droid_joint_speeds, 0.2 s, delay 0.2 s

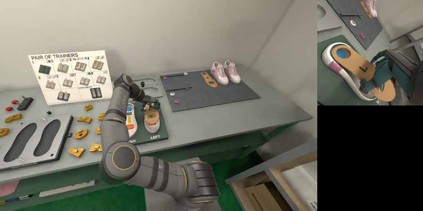R joints -81 62 -90 90 24 91 80, 428 98 896, -13 0 -99, -2 -100 1, 37, tips 12 6 97, 13 72 97, 5 38 52. Torso joints 421. Base. Head -12 48. Camera 17 143 1391, 65 -14 -74, -21 -98 0

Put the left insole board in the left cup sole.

[-0.19, 0.16, -0.10, 0.26, 0.17, -0.26, 0.11, 0.73, 0.000, 0.000, 0.000, 0.000, 0.000, 0.000, 0.000, 0.000, 0.000, -0.001, 0.000, 0.000, 0.00, 0.00, 0.00]
